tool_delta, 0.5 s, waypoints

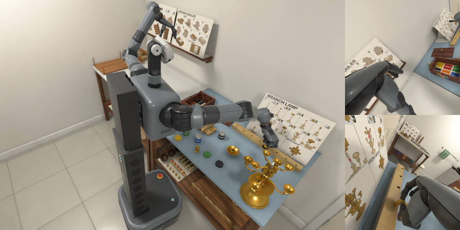R 660 914 841, 4 100 1, 44 -1 -90, 0, tips 17 35 107, 25 55 109, 6 44 65, -13 42 57. L -14 470 1474, 0 100 0, -96 0 -29, 96, tips 17 13 122, 29 -106 123, 6 -107 125, -18 -107 121. Base. Camera 966, 3 63 77, 100 -5 0

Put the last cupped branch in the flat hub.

R490491386501499470501t503518491i498482487m500501499r500501499 L499501500t500500500 B500500500
